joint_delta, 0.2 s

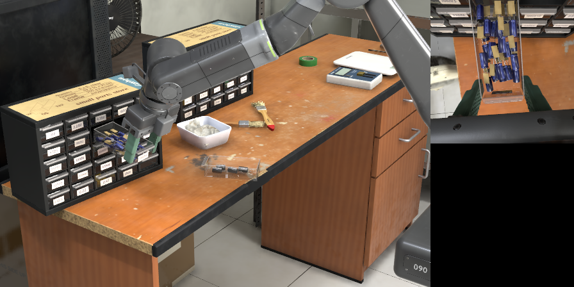R joints 57 48 66 -18 49 47, 337 -626 127, -2 -38 -92, -100 6 0, 55. Torso joints 332. Camera 1337 299 734, -74 -54 -40, -59 81 -1

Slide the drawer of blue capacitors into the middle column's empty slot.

R504509472515527492494
